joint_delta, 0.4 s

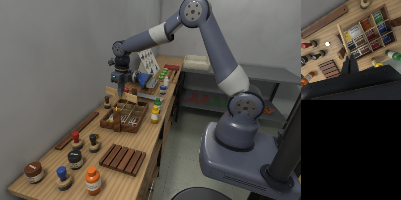R joints 4 44 69 0 63 0, 604 -40 205, 7 -1 -100, -7 -100 0, 3. Torso joints 544. Base. Camera 209 639 564, 29 -84 -45, -94 -35 5

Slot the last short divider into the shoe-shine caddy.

R537554504516435330497
